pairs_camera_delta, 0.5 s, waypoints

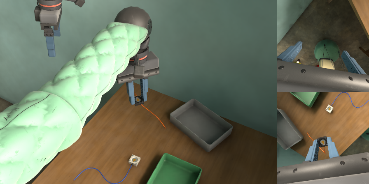R -1 15 834, 5 81 58, -94 24 -25, 24. L -263 -157 961, -8 76 65, 7 65 -76, 110. Camera 733, 0 -72 -69

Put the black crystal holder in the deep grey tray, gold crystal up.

R: position x=+84 y=-71 z=-7 rotation rx=+0.1 ry=-18.3 rz=-17.8 grip=-8 | L: position x=+0 y=+0 z=+0
